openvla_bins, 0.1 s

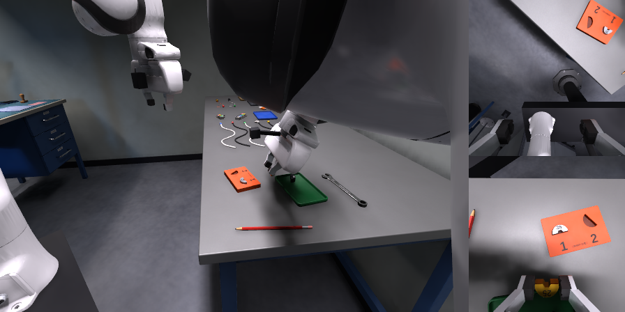R 103 30 624, -48 82 31, -13 -41 90, 28. L -206 -143 597, 2 90 43, 72 28 -63, 80. Camera 366, -2 -90 -43

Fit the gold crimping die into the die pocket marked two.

114 124 137 129 152 140 3 128 128 128 128 128 128 255
